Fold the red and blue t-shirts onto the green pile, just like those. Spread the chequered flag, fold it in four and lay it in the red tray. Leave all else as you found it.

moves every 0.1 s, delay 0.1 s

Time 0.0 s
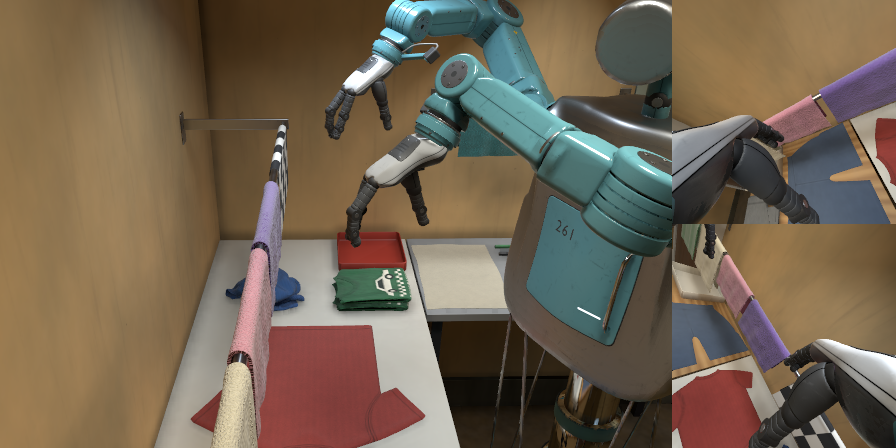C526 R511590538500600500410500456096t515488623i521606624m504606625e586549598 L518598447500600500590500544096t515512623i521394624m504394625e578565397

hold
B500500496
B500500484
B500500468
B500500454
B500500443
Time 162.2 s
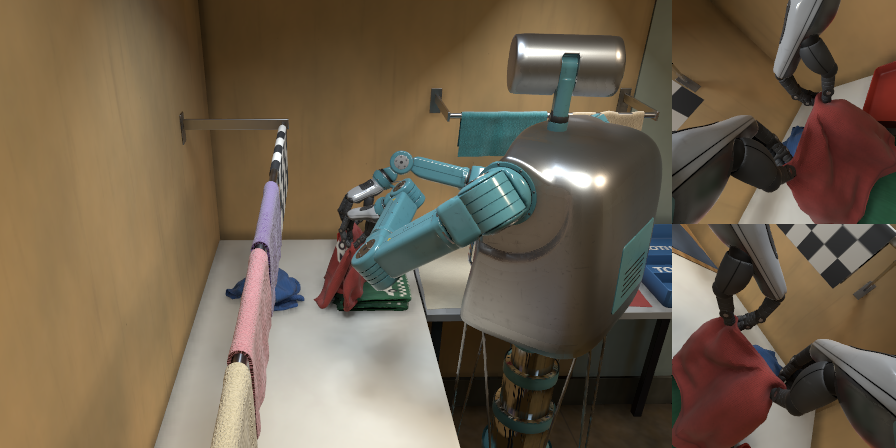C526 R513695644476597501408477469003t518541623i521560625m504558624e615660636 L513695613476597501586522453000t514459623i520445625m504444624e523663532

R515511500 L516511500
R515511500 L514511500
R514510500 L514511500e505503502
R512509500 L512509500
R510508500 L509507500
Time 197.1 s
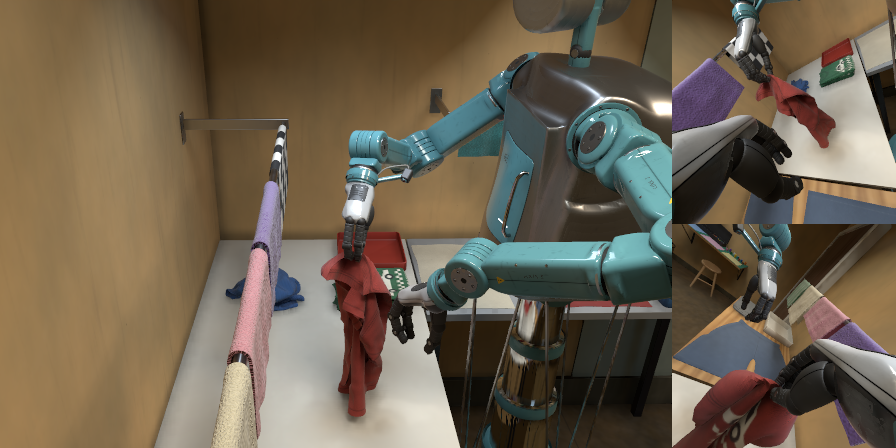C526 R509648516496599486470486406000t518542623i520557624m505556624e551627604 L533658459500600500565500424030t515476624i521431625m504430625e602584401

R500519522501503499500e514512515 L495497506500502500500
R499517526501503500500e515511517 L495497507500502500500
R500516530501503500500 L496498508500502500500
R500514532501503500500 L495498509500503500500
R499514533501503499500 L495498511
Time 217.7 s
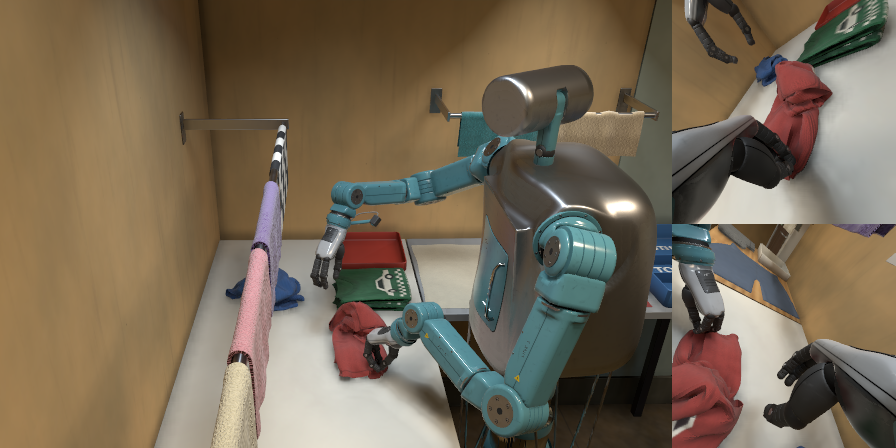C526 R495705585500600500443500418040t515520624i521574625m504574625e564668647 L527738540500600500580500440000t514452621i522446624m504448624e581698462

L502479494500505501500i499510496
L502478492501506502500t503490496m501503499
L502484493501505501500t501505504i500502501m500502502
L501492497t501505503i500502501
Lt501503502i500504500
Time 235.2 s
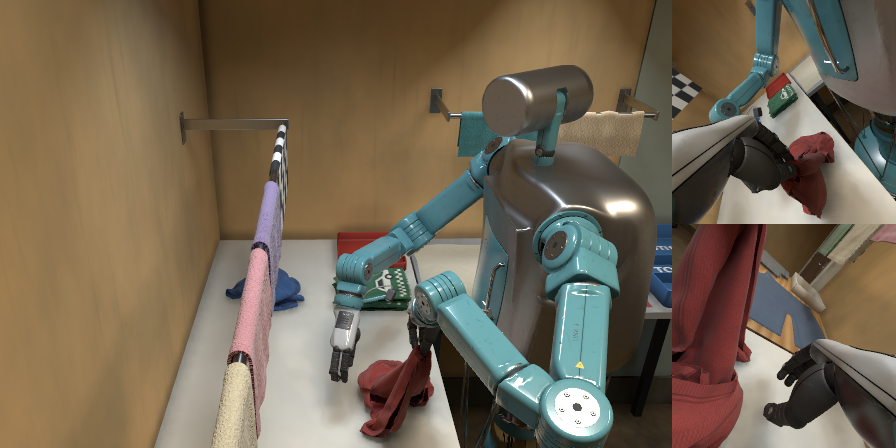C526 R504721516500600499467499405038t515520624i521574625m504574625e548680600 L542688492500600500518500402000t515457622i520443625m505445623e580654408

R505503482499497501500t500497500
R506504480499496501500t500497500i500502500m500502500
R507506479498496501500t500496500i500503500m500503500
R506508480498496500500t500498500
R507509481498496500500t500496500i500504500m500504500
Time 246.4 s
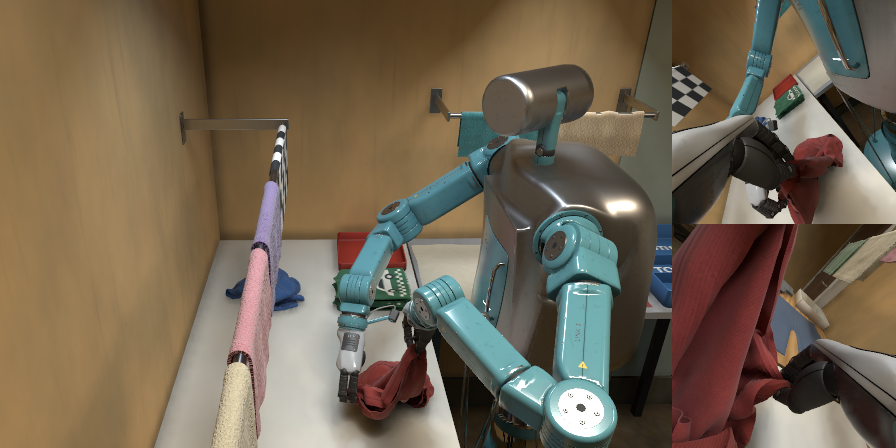C526 R506724502497600491476491403000t515544622i521557625m504556624e539669595 L539688493498600506521506402000t515457622i520443625m505445623e582654408

R489485518498505500500i499485494 L496500503
R491485519498505501500t503518492m500496498 L495500503502499501500
R493485519498505501500 L494500503502499501500
R495485519499505500500 L495500503502498500500
R497486518499505500500 L495499503502498500500
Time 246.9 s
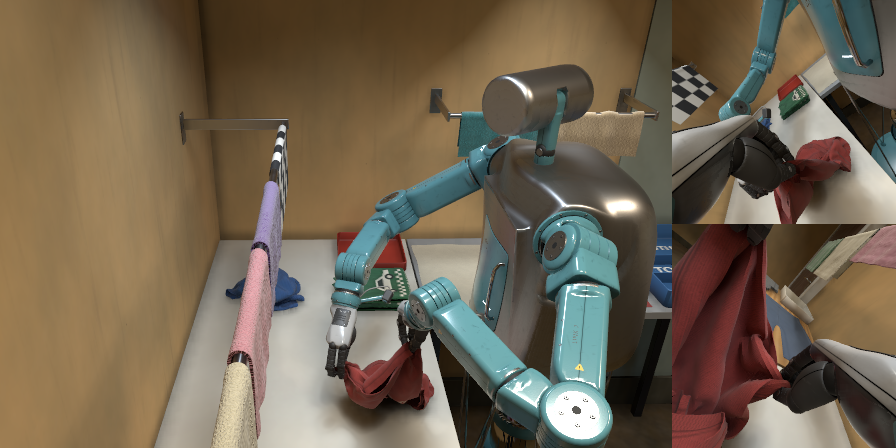C526 R501716512495599488467487406000t514544622i521557625m504556624e539667606 L536688495498600509523509403000t515457622i520443625m505445623e581656409

R499485518498505500500 L494499503502498501500
R501486519498504501500 L493500503502497501500
R501486520498504501500 L493500503502497501500
R501486520498504501500 L493499503502497501500
R501486520499505501500 L493498503502497501500
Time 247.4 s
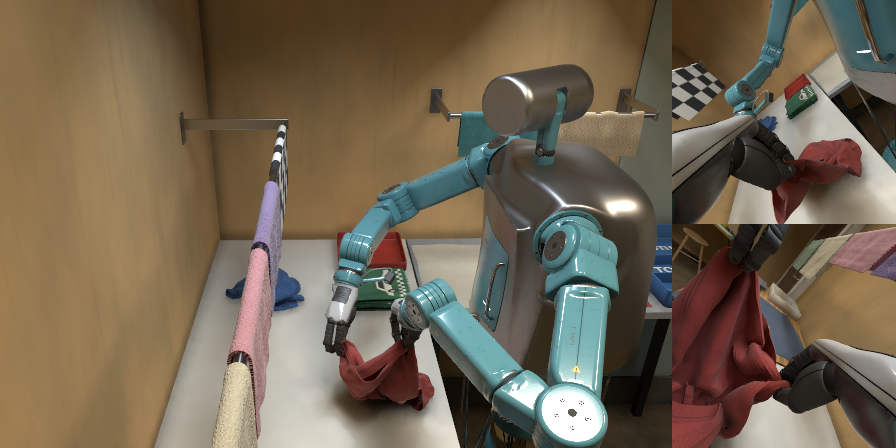C526 R500708523492599485459483410000t514544622i521557625m504556624e541665619 L533688497496599513528513405000t515457622i520443625m505445623e580658410

R501486521499505500500 L492498503
R501486521498504500500 L491498502502498501500
R502487521498504501500 L491498503502497501500
R502487522498504501500 L491498503502497500500
R502487522498504501500 L491498503502497500500
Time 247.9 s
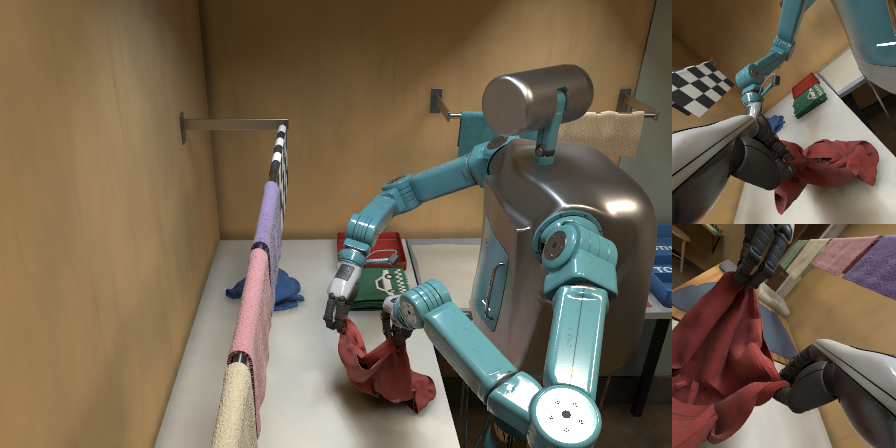C526 R501701532490598483453480414000t514544622i521557625m504556624e544664628 L529687498494599516532517407000t515456622i520443625m505445623e579659412

R502487522498505501500 L491498503502497501500
R503488521499505500500 L491498503502497501500
R503488521499504500500 L490497503502497501500
R503488520498504501500 L490498504502497501500
R504489520498503501500 L490498503502497501500
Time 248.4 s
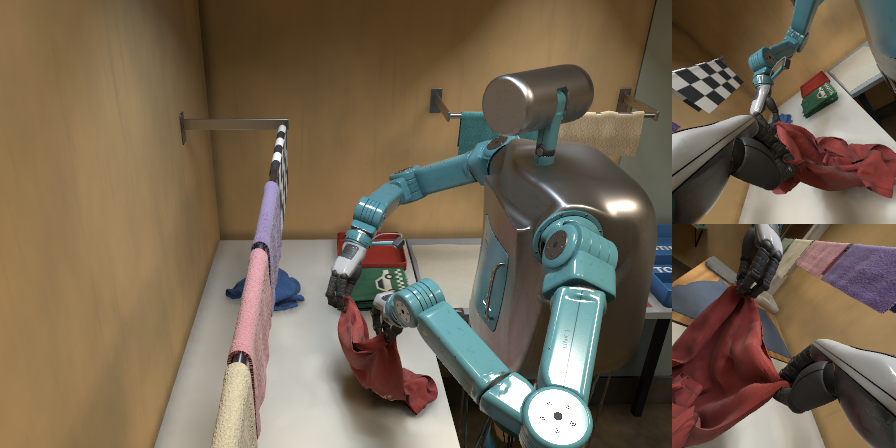C526 R502694544487597481446477419000t514544622i521557625m504556624e550661639 L524685500493598519537520409000t515456622i520443625m505445623e576661414

R506489520499503501500 L491498503503496502500
R507489520499503501500 L491497503503496502500
R509489520498502501500 L491497503503496502500
R511490520498502501500 L489497504503495502500
R512490520498503501500 L490498504503495501500
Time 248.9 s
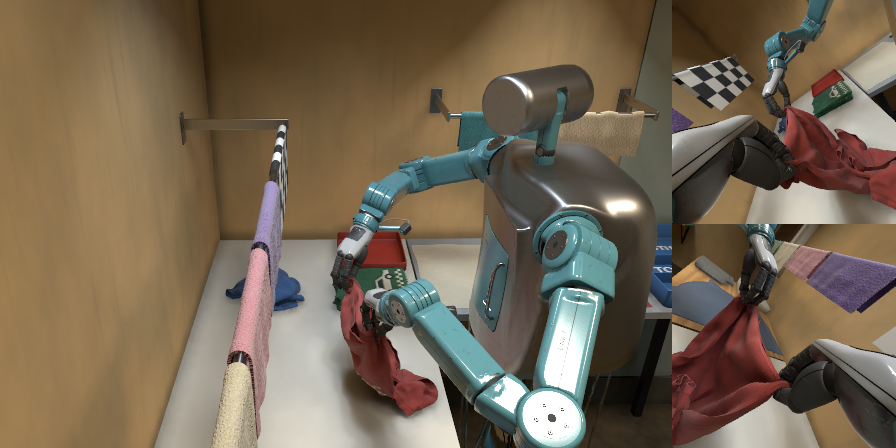C526 R506688554484596478443473423000t514544622i521557625m504556624e557658649 L519684502489597523542526413000t515456622i520443625m505445623e575663415

R512491518499503501500 L490498503502496501500
R510493516499502501500 L491498502502497501500
R508494513499501501500 L493498502502497501500
R507496509499501500500 L495498502
R505497506 L497499501501499501500
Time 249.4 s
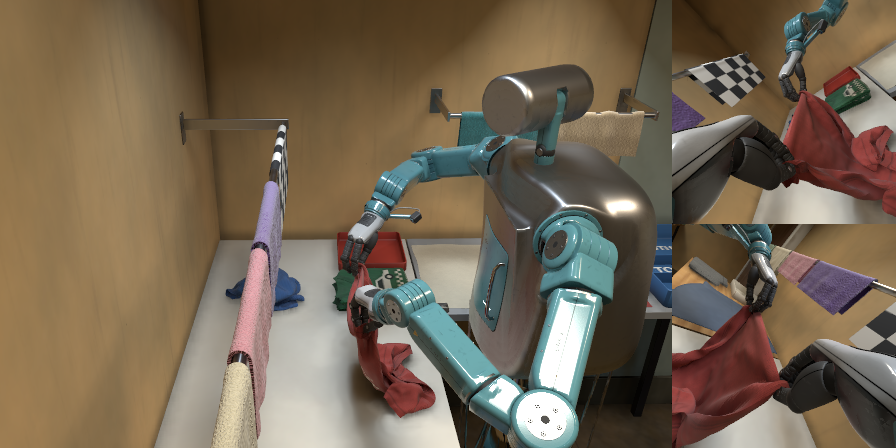C526 R511684563480595477440469426000t514544622i521557625m504556624e566653657 L514683504485595526547530417000t515456622i520443625m505444624e574665417

R502498503 L498500500
hold
hold
hold
hold
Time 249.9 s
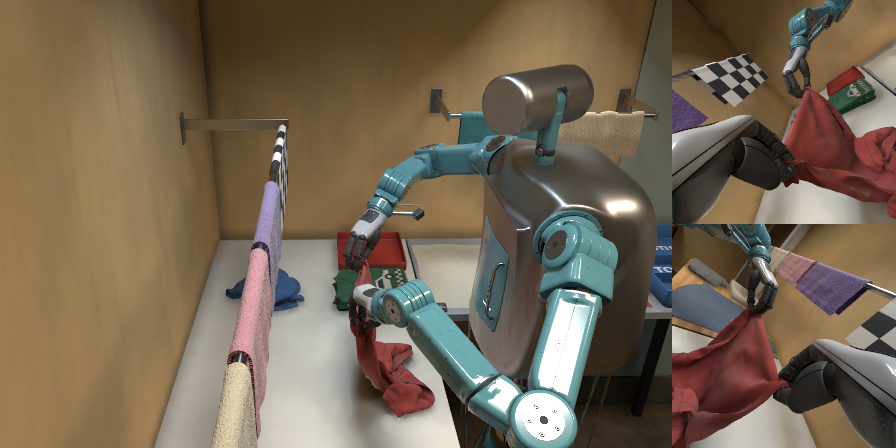C526 R512683564481595476440469426000t514544622i521557625m504556624e568652659 L513683504484595527548531418000t515456622i520443625m505444624e574666417

hold
Re503512497
Re506523493
Re508529490
Re508529488
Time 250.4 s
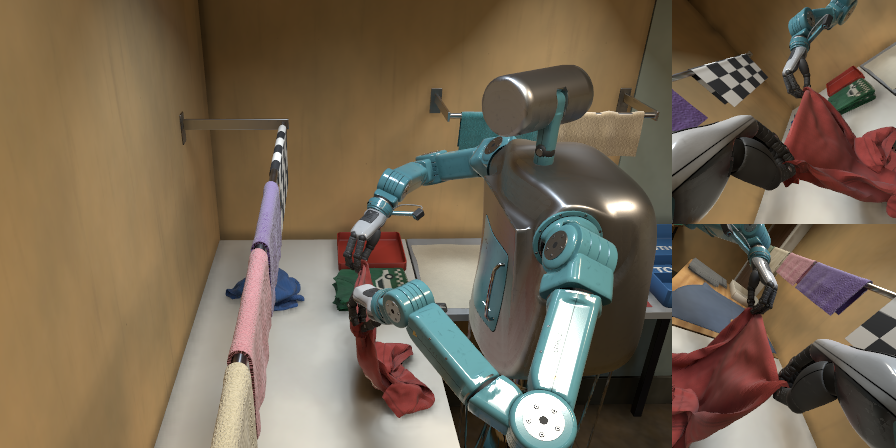C526 R512683564481595476440469426000t514544622i521557625m504556624e569657657 L513683504484595527548531418000t515456622i520443625m505444624e574666417

Re509530486
Re509531483
Re509532480
Re509532477
Re506524481
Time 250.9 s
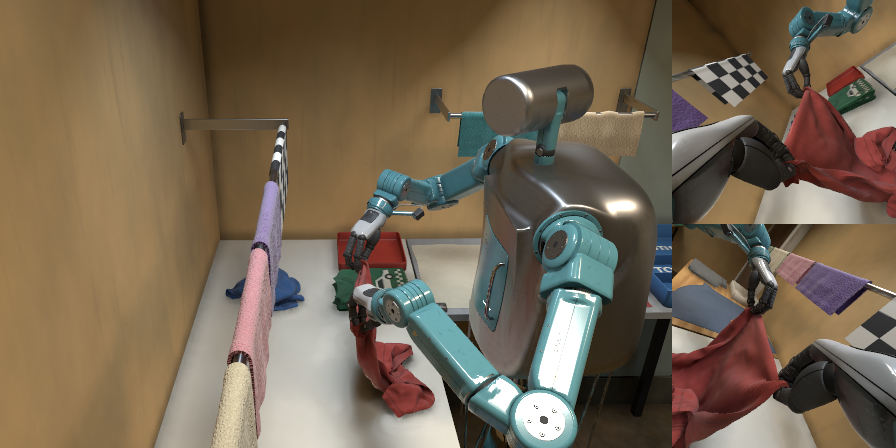C526 R512683564481595476440469426000t514544622i521557625m504556624e574676647 L513683504484595527548531418000t515456622i520443625m505444624e574666417

hold
hold
hold
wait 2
R500498500 L500498500
R500495501e501493502 L500494500e500495500
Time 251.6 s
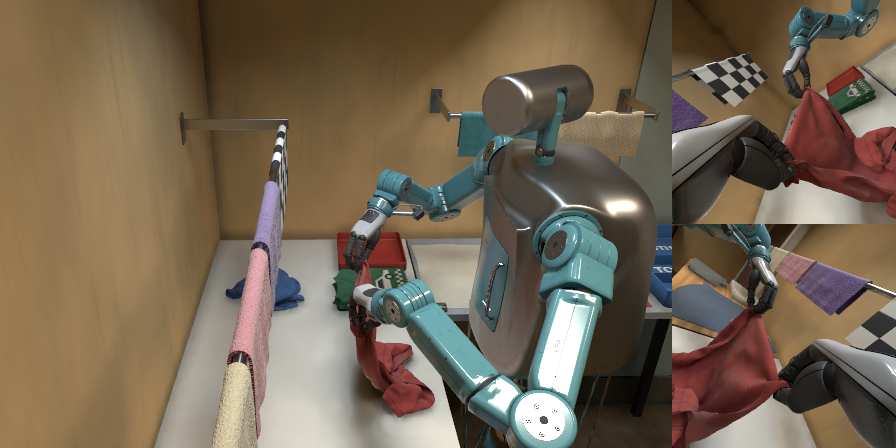C526 R512683564481595476440469426000t514544622i521557625m504556624e575678644 L513683504484595527548531418000t515456622i520443625m505444624e574666417

R500490501e502486504 L500490500e501489500
R501485500500500501500e502480504 L500485500e502484500
R501481500e502477503 L501482500e502480500
R500477500e501475502 L500478500e501477501
R500474500e499473502 L500474500e500476501
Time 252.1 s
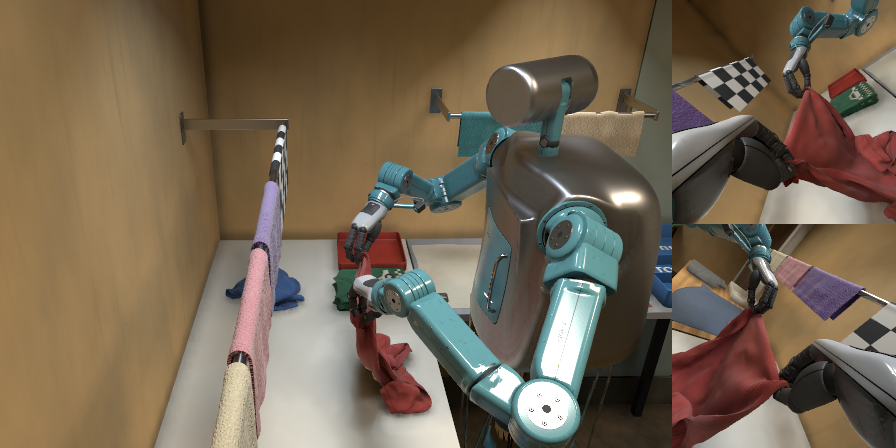C526 R513676565480595477440469426000t514544622i521557625m504556624e575668646 L513675504484595527548531418000t515456622i520443625m505444624e574657418

R500474500e498473502 L500473500e500476501
R500476500e500475501 L500476500e501477500
R500477500e501476501 L500477500e501477501
R500478500e501476501 L500478500e502478501
R500480500e502476501 L500479500e502478501
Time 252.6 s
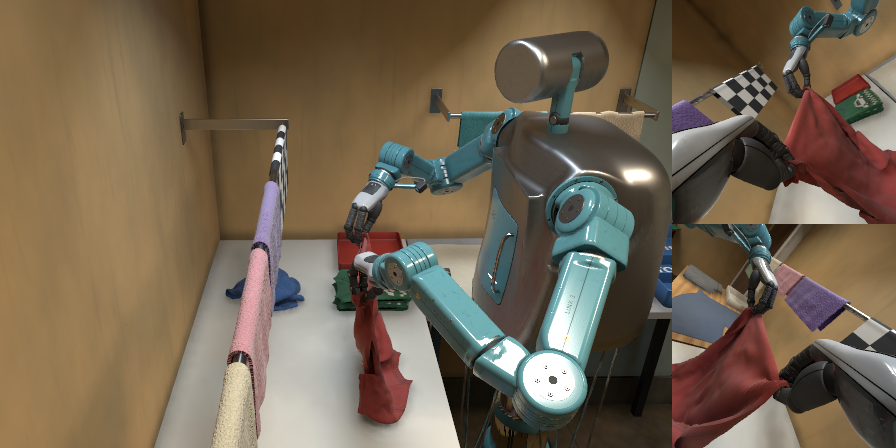C526 R513664564480595476440469426000t514544622i521557625m504556624e574657646 L513663504484595527548531418000t515456622i520443625m505444624e574647418

R500479500e502476501 L500480500e502478501
R500478501e501476501 L500478500e502477501
R500477501e500476501 L500477500e501477500
R500478500e500477501 L500478500e501478501
R500479500e501477500 L500480499e502479501
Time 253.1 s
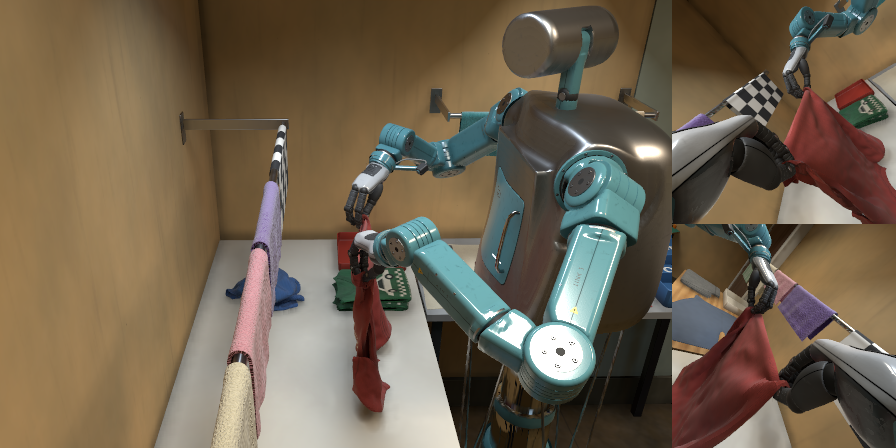C526 R513652565480595477440469426000t514544622i521557625m504556624e575645646 L513652504484595527548531418000t515456622i520443625m505444624e575635419

R500479500e501477500 L500479499e502479501
R500479500e501477501 L500479500e501478501
R500478500e500477501 L500478500e500478501
R500479500e501478501 L500479500e501479500
R500480500e501478500 L500479500e501479501
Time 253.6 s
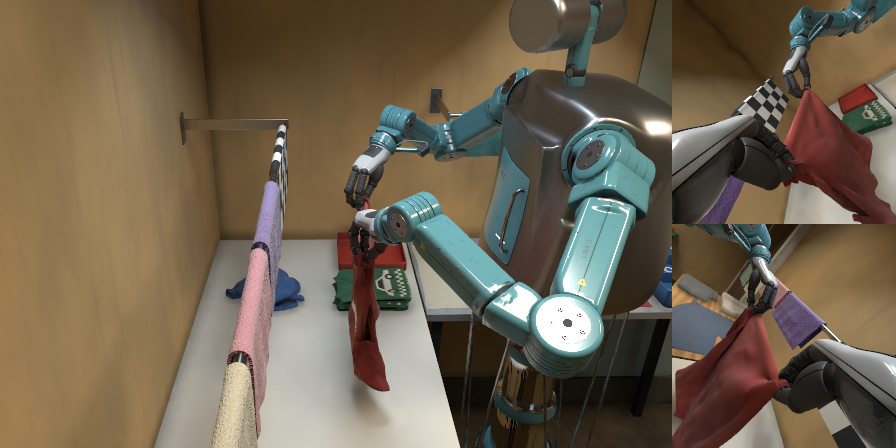C526 R513640565480595476440469426000t514544622i521557625m504556624e575630647 L513640504484595527548531418000t515456622i520443625m505444624e575622419

R500479500e501477501 L500479500e501478501
R500479500e501476501 L500479500e501478500
R500478500e500476501 L500479500e501478500
R500479500e500477501 L500479500e500478500
R500479500e500478501 L500479500e500479500
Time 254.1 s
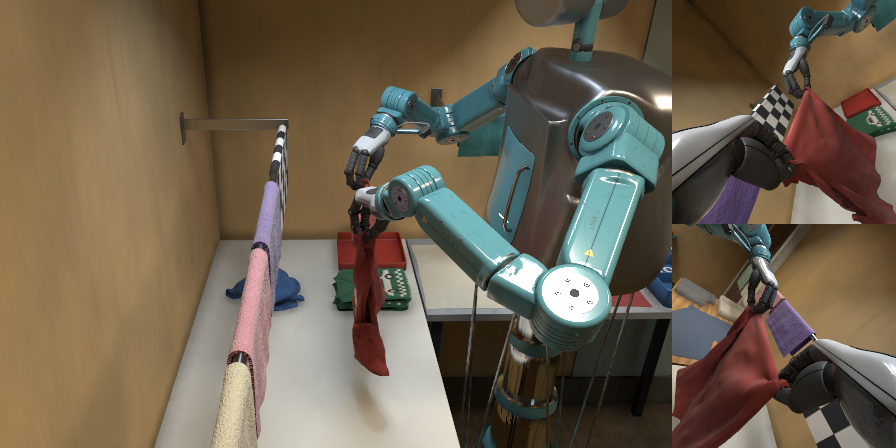C526 R513629564480595476440469426000t514544622i521557625m504556624e576618647 L513629504484595527548531418000t515456622i520443625m505444624e576610419

R500481500e501479501 L499480499e501480500
R500480501e501478501 L500480499e501480500
R500480501e501478501 L500481500e501480500
R500482500e501478501 L500483500e501480500
R500487500e502481501 L500487500e502482500
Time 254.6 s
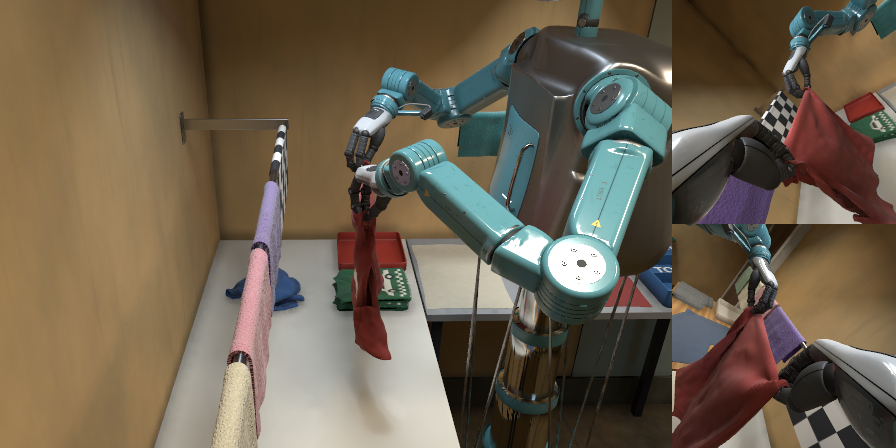C526 R513620565480595476440469426000t514544622i521557625m504556624e576609647 L513619504484595527548531418000t515456622i520443625m505444624e576602419

R500492500e502487501 L500491500e502488500
R500496500500500499500e501494501
Re499498501
hold
hold
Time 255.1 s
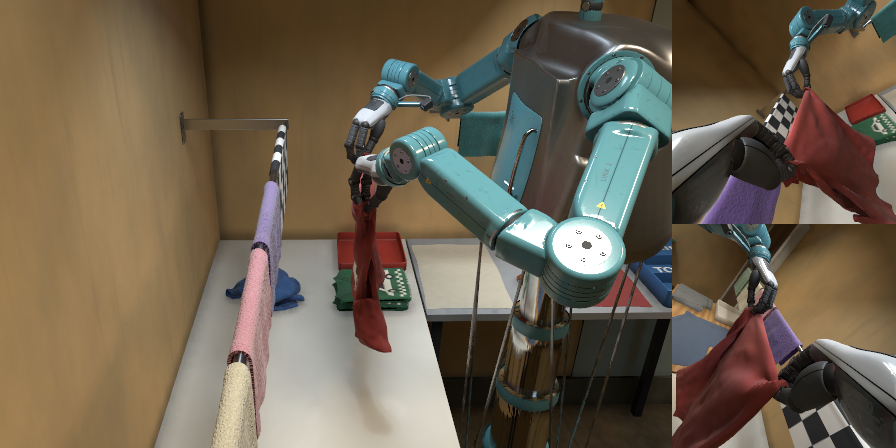C526 R513616564480595476440469426000t514544622i521557625m504556624e576603648 L513616504484595527548531418000t515456622i520443625m505444624e576597419

hold
hold
hold
R500500500
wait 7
R503500500 L503500499499498499500
R506501499501501499500 L507501499498497499500
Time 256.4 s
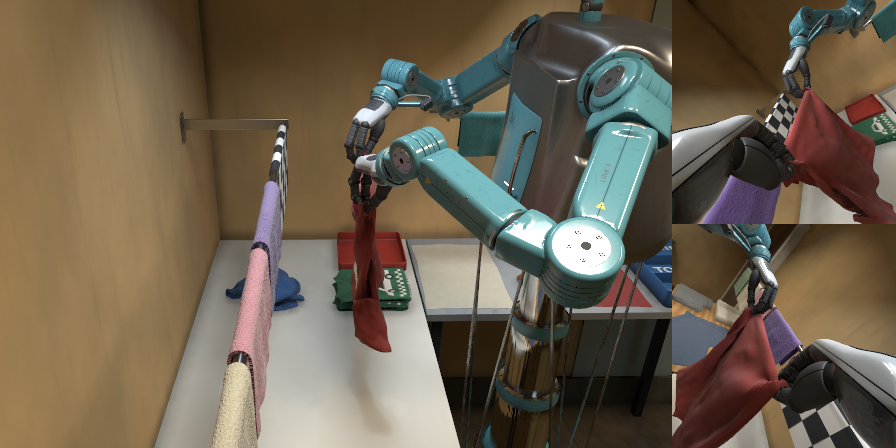C526 R513616564480595476440469426000t514544622i521557625m504556624e576603648 L513615504484595527548531418000t515456622i520443625m505444624e576597419

R511502498503501497500 L511502499496496498500
R515503497505501496500 L515504498495495497500
R519505497506501495500 L519507498494493495500
R522509497506501494500 L522510498493491494500
R523511498507502494500 L523511499492490494500
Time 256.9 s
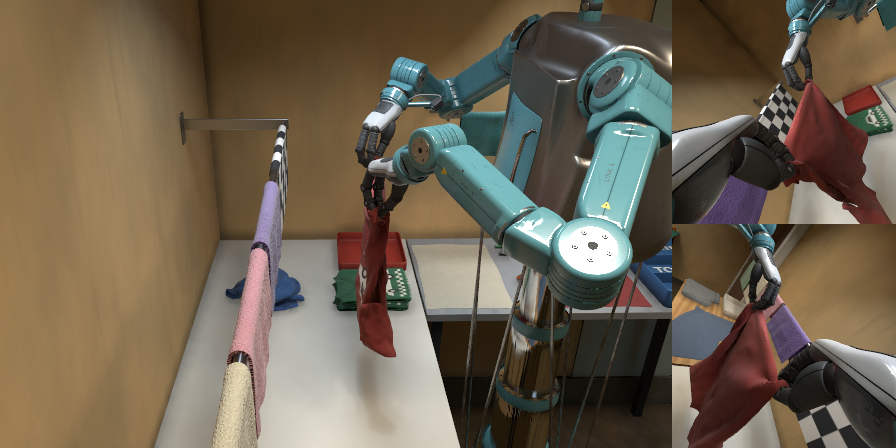C526 R520618563486598484437479426000t514544622i521557625m504556624e576603647 L521618503488598517558521421000t515456622i520443625m505444624e578596418

R523513498508502494500 L523513499492490494500
R523515498507502494500 L523516500493493494500
R523518499506503494500 L523518501493495494500
R523521499506504494500 L523521501493496494500
R521524500506503494500 L521524502494496494500
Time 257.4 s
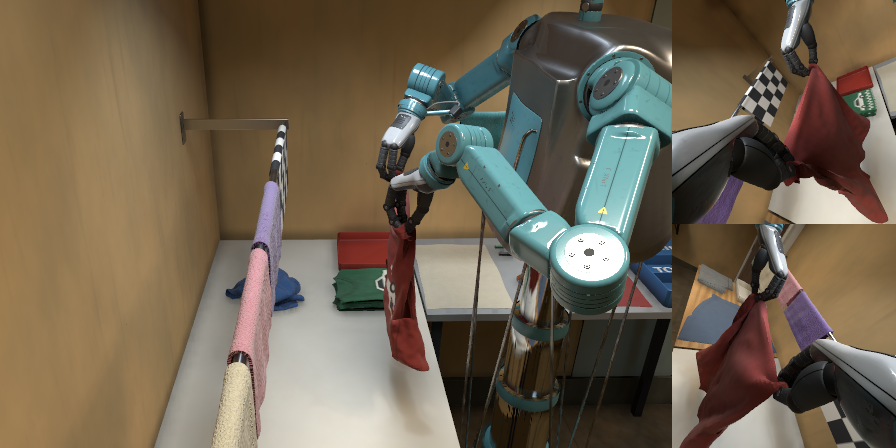C526 R533626563496600496432494427000t514544622i521557625m504556624e576606645 L533626502497600503569505428000t515456622i520443625m505444624e579599419

R514526500506503495500 L514526501495497495500
R505527499504502496500 L506527501496498496500
R497529499 L497529500498499498500
R492530500500500500500 L492530499500499500500
R489528501499501502500 L489528499502499502500
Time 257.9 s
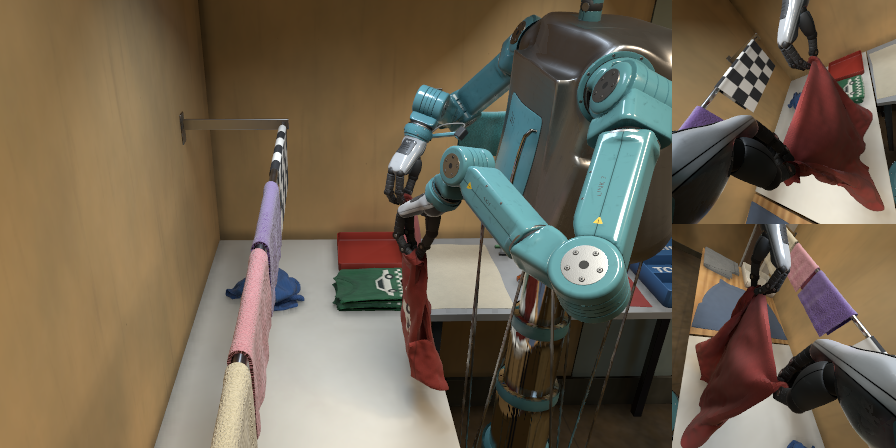C526 R536641563503600503429504430000t514544622i521557625m504556624e580611643 L537640502503600496572495431000t515456622i520443625m505444624e582605422

R487525501498502503500 L487525499502498503500
R484523500497503503500 L483523499502497503500
R479521500497503503500 L479521500502497503500
R476520500497503503500 L477520499503497503500
R474519501497503503500 L475519499503497503500
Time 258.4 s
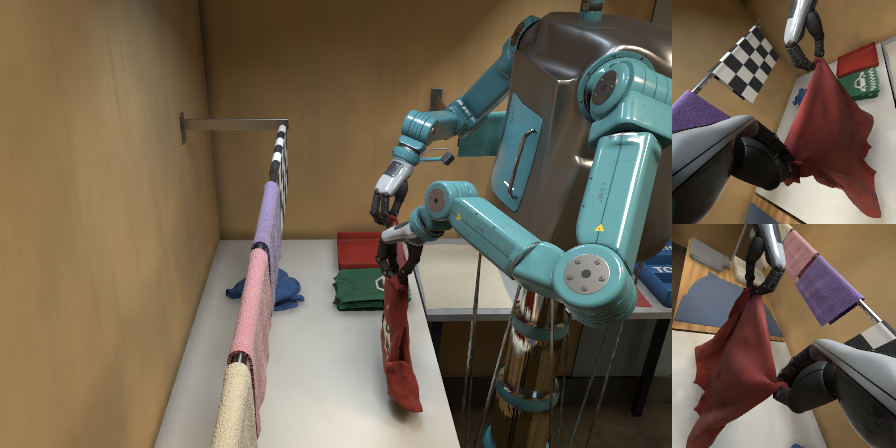C526 R527654563499600499426498433000t514544622i521557625m504556624e584614641 L527654502499600501576501434000t515456622i520443625m505444624e585609425

R474518501497504504500 L474519499503496503500
R473518500497504504500 L474519499502496504500
R474519500497503503500 L475519499502497504500
R475519500497502503500 L476519499502497503500
R476519500498502503500 L477520499502498503500
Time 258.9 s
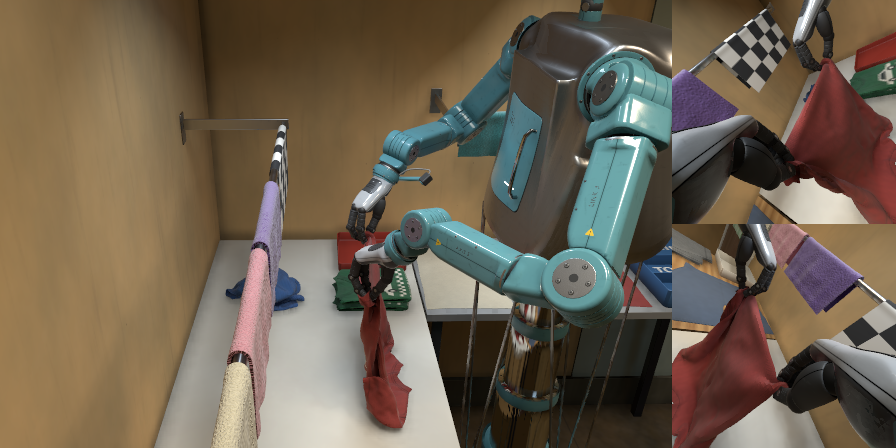C526 R515664563494600495422492437000t514544622i521557625m504556624e583617637 L515663502494600504579508439000t515456622i520443625m505444624e584613429

R476520500498502503500 L478520499502499503500
R477520500498501503500 L478521499502499503500
R477520500498501503500 L477521499502498503500
R477520501498502503500 L478521499
R477520500498502503500 L478521499501498502500
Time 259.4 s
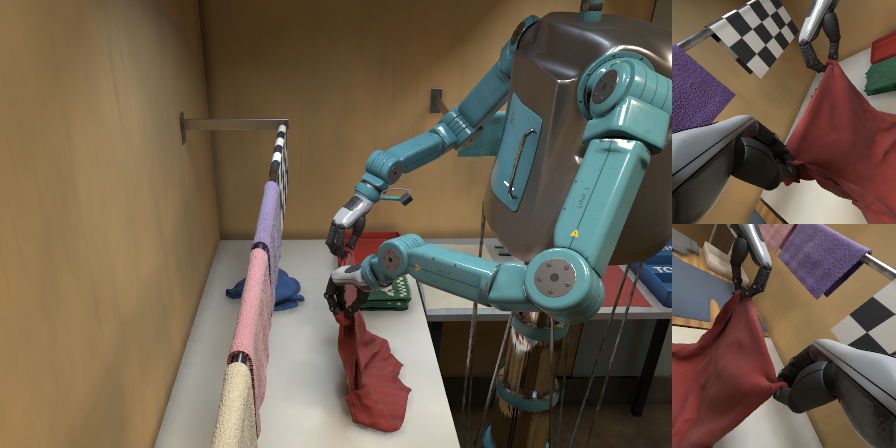C526 R503674563490599492421487440000t514544622i521557625m504556624e579619631 L503674502489599508580513441000t515456622i520443625m505444624e580616435

R477521500498501503500 L478521499501499503500
R477521500498501503500 L478521499502499503500
R478520500498501503500 L479520499502499502500
R479519500 L480519499501498502500
R482516501499501502500 L483517499501498502500
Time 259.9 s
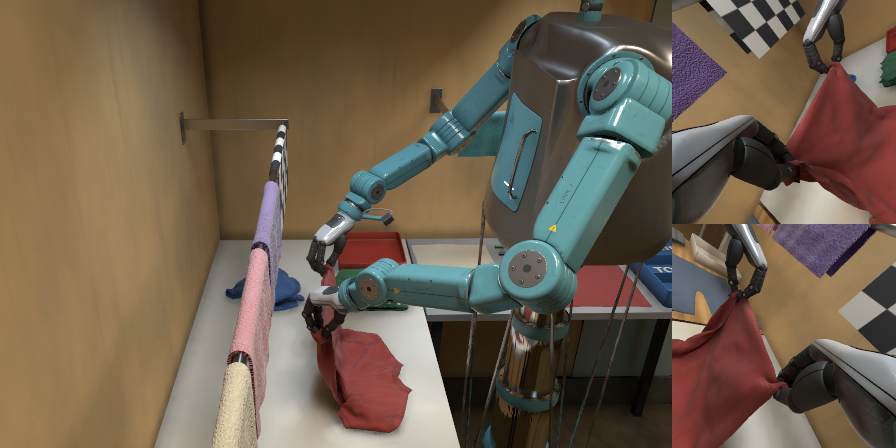C526 R491686563485598489421482442000t514544622i521557625m504556624e573619623 L492685502486598510580518443000t515456622i520443625m505444624e573617443

R485513501499501502500 L486514500501499502500
R490510500499501502500 L490510500
R493507500 L493506499
R497503500 L497503499
L499501500500500501500
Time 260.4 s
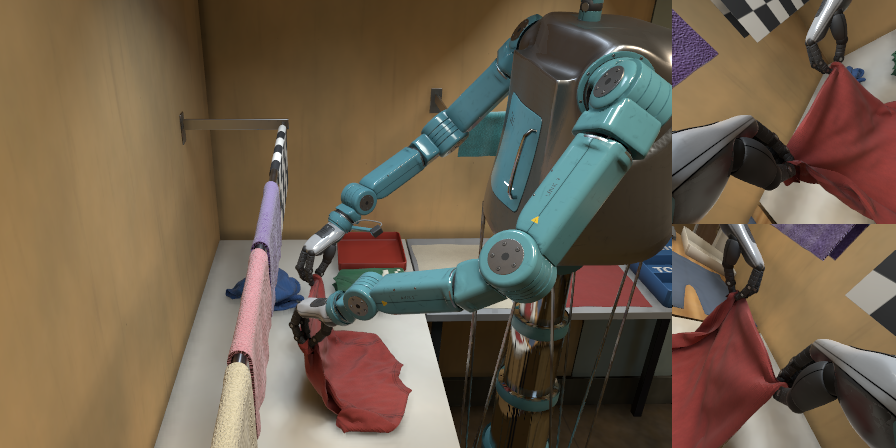C526 R485691562483598488420479443000t514544622i521557625m504556624e567618617 L486691502484598511581520444000t515456622i520443625m505444624e567616450

hold
hold
hold
hold
hold
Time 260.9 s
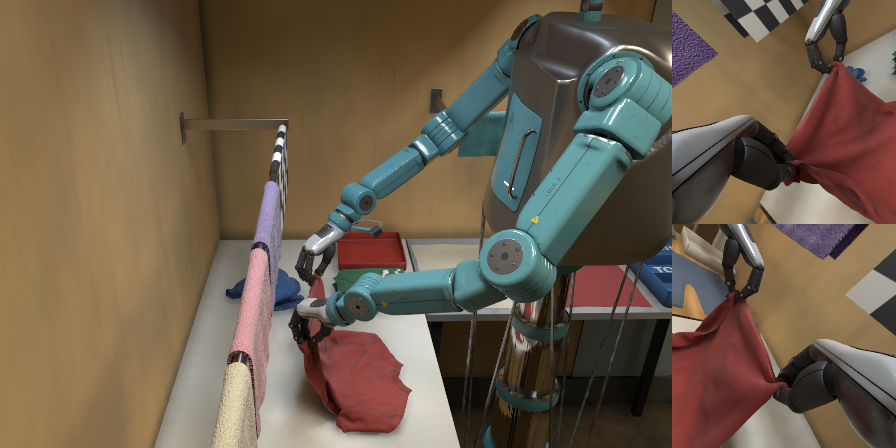C526 R485691563483598488420479443000t514544622i521557625m504556624e567618617 L486691502483598511580520444000t515456622i520443625m505444624e567616450

hold
hold
Re500503503 Le500503497
L500499499
Re501507504 Le502507495
R499499500e502508504 Le502508496
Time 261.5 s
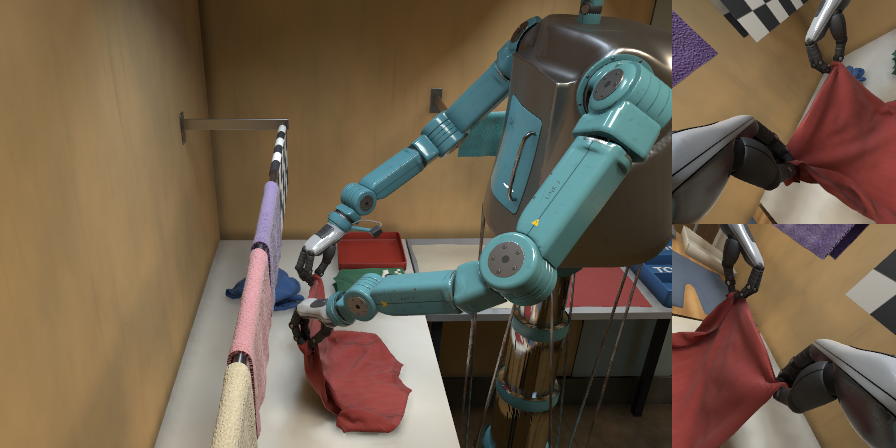C526 R485691563483598488420479443000t514544622i521557625m504556624e567619618 L486691502483598511580520444000t515456622i520443625m505444624e567617449

Re502510505 Le503510495
R500499500e502510506 L499499500e502509495
Re502511506 Le502510495
Re502511506 Le502511494
Re502512506 Le502512494
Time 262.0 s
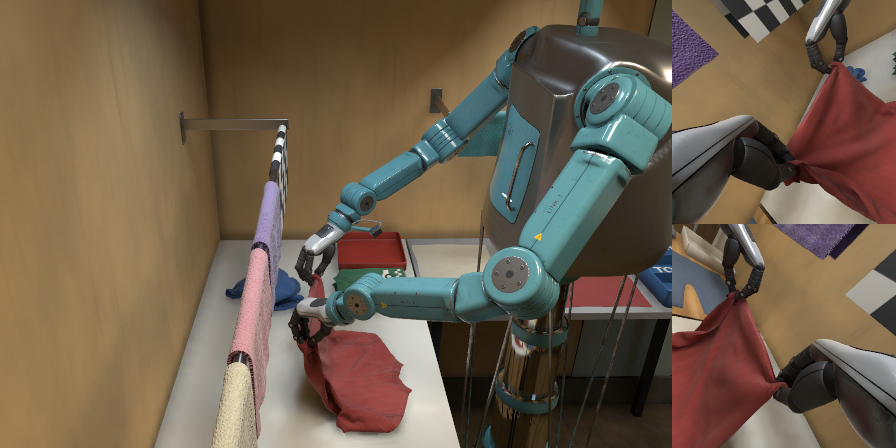C526 R485691563483598488420479443000t514544622i521557625m504556624e568624620 L486691502483598511580520444000t515456622i520443625m505444624e569622447

Re502513506 Le502513493
Re501514507 Le502513493
Re500514507 Le501514492
Re500515507 Le501515492
Re500516507 Le501515492
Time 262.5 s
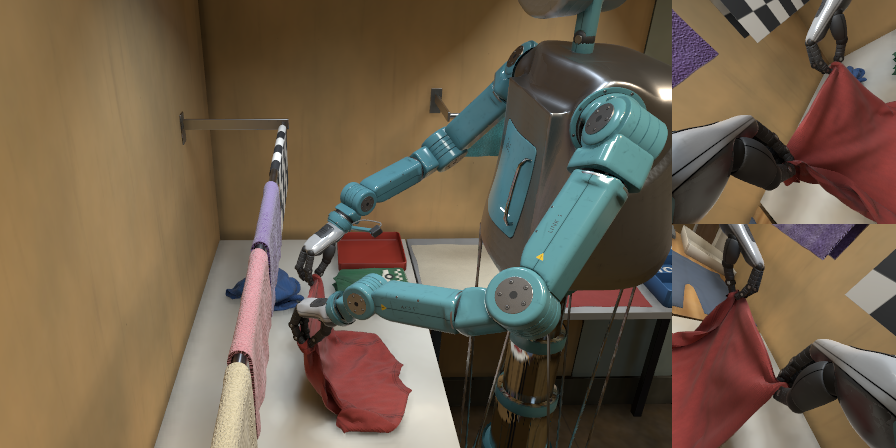C526 R485691563483598488420479443000t514544622i521557625m504556624e569631623 L486691502483598511580520444000t515456622i520443625m505444624e569628443

Re499516507 Le500516492
Re499516507 Le500516492
R500499500e498517507 Le499516492
Re498517507 L500499500e499516492
Re497517507 Le498516493
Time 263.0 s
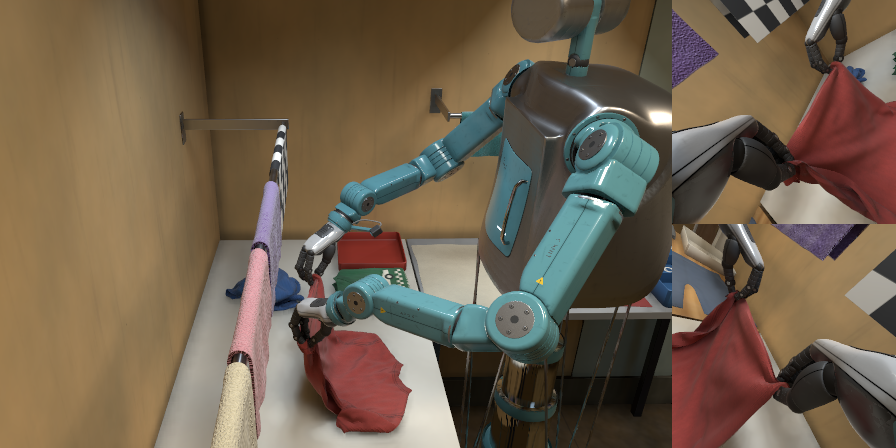C526 R485691563483598488420479443000t514544622i521557625m504556624e568639627 L486691502483598511580520444000t515456622i520443625m505444624e569637439

Re497517506 Le498516493
Re496517506 Le497516494
Re496517506 Le497516494
Re495516506 Le497516494
Re495516505 Le496516494
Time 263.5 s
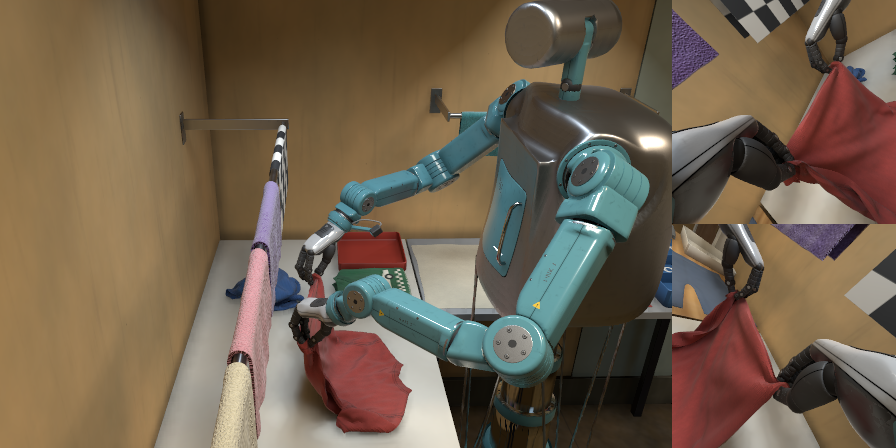C526 R485691563483598488420479443000t514544622i521557625m504556624e567648630 L486691502483598511580520444000t515456622i520443625m505444624e568645436

Re495516505 Le496515494
Re495516504 Le495515495
Re494516504 Le495515495
Re493516504 Le495515495
R499500501e493516504 Le494515495
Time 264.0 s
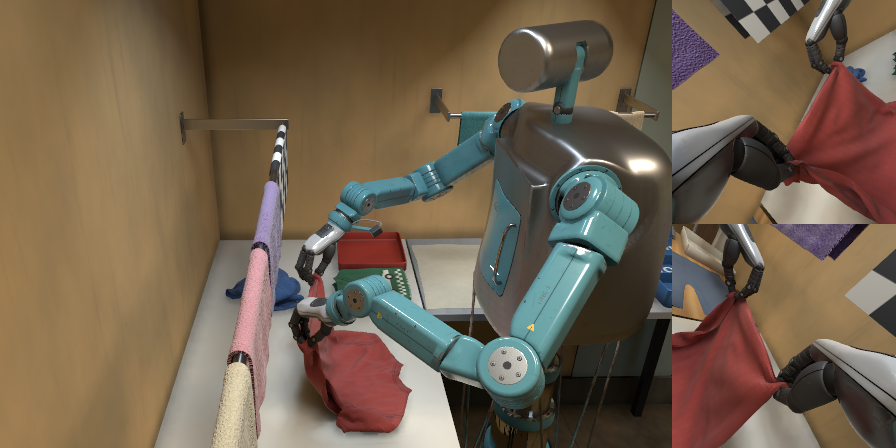C526 R485691563483598488420479443000t514544622i521557625m504556624e564657633 L486691502483598511580521444000t515456622i520443625m505444624e566653433

Re493516504 Le494515496
Re492515504 Le494515496
Re492515503 Le493515496
Re492516503 Le493515496
Re491516502 Le493515497
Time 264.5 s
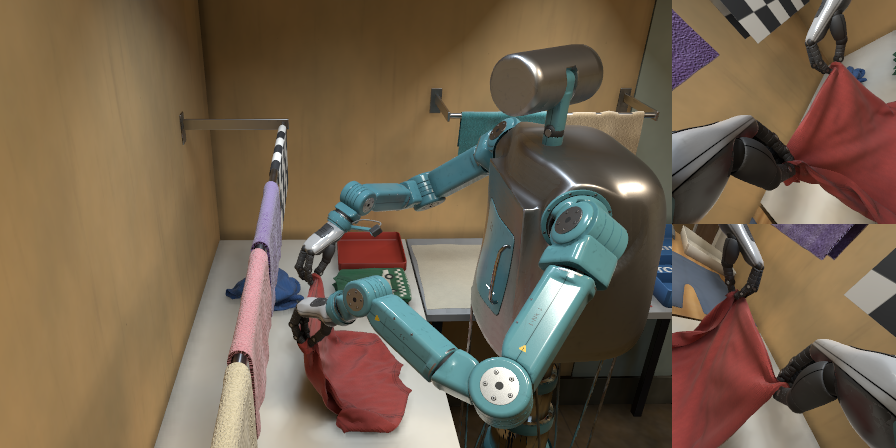C526 R485691563483598488421479443000t514544622i521557625m504556624e560665635 L486691502483598511580520444000t515456622i520443625m505444624e562661431

Re491515502 Le492515497
Re490515502 Le492515497
Re490515502 Le491515497
Re490515502 Le491515497
Re489514501 Le491514498
